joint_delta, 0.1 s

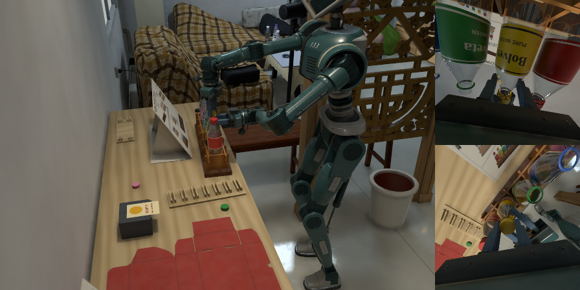R joints 83 -11 -77 43 -105 95 81, 548 72 247, 0 0 -100, -48 -88 0, 30. L joints 58 22 -102 98 -34 -91 -73, 549 73 206, 99 12 0, -12 99 0, 40. Torso joints 470. Base. Camera 522 1696 971, 1 -88 -48, -100 2 -4

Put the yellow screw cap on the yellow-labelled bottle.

R497493507488487505774470 L500500500500500499500495 B500500500
